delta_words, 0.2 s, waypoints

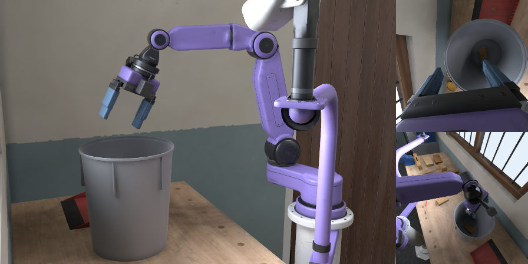R -191 203 1101, -44 90 -6, 66 37 65, 94. Camera 548, 0 21 98, 100 0 0

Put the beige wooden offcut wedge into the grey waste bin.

R right 4 up 36 near 2 tipnear 1 tipleft 1 open 1
